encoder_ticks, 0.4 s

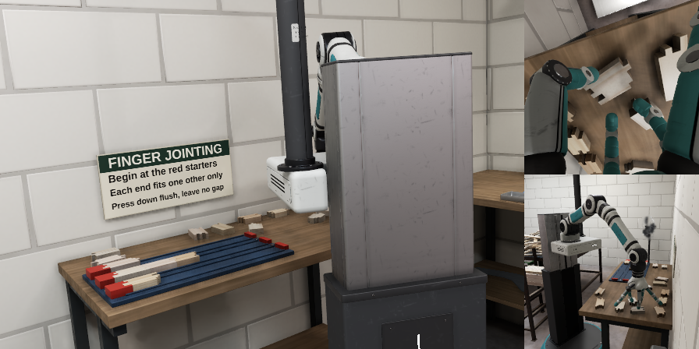R joints 8 59 73 0 48 -141, 704 -87 53, 0 0 -100, -68 73 0, 60, tips 0 -38 147, 113 -37 129, 22 31 147, -22 31 147, -111 -36 131. Torso joints 785. Base. Camera -995 413 439, 98 -16 -15, -17 -98 -7
2137,2719,2882,2050,2589,443,60,0,-38,147,113,-37,129,22,31,147,-22,31,147,-111,-36,131,785,0,0,2048

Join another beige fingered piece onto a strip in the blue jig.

2135,2753,2868,2050,2569,445,57,0,-35,147,113,-36,129,21,29,147,-20,29,147,-113,-37,129,785,0,0,2048
